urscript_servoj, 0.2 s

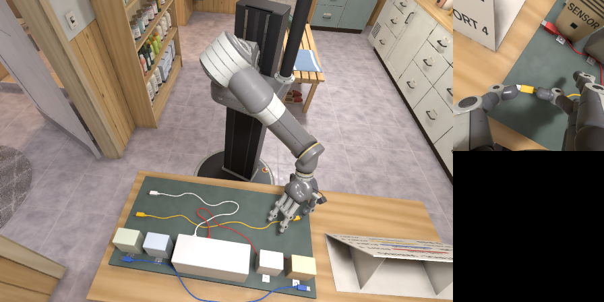R joints -13 59 51 122 81 -52 15, 380 439 54, 32 26 -91, 77 -63 9, 32, tips 0 -31 159, 30 95 176, 0 25 160, -30 107 171. Torso joints 844. Base. Camera 850 355 886, -56 -28 -78, -49 87 4
servoj([-0.2209, 1.0336, 0.8982, 2.1317, 1.4168, -0.9042, 0.2693])
rq_move(201)
set_thumb([0.000, -0.031, 0.159])
set_index([0.030, 0.095, 0.176])
set_middle([0.000, 0.025, 0.160])
set_ring([-0.030, 0.107, 0.171])
set_torso([0.844])
set_base([0.000, 0.000, 0.0000])

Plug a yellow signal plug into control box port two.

servoj([-0.1155, 1.0351, 0.9277, 2.2037, 1.2117, -0.8257, 0.1170])
rq_move(204)
set_thumb([0.000, -0.029, 0.158])
set_index([0.030, 0.114, 0.166])
set_ring([-0.030, 0.117, 0.163])
set_base([0.000, 0.000, 0.0004])
